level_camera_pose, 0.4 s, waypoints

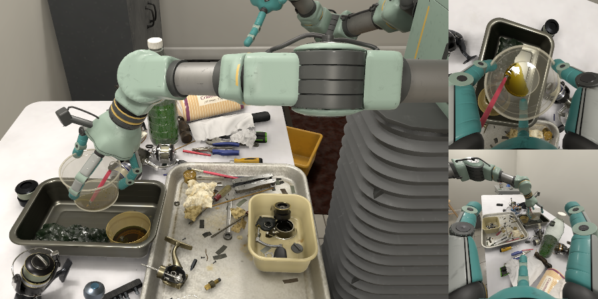R 62 317 992, -43 7 -90, -81 41 42, 142, tips 0 -82 147, 71 41 147, -71 41 147. L -246 502 614, -52 85 2, -57 -37 73, 100, tips 0 60 147, 50 -28 146, -50 -28 147. Camera 625, 0 59 81, 100 0 0
R515579498457507410419541542142t500500500i500500500m500500500 L438626403448585502443463573100t500500500i500500500m500500500

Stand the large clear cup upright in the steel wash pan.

R516579498457507410419541542142 L438635406452588504456472586086t500492500i487507500m514506499
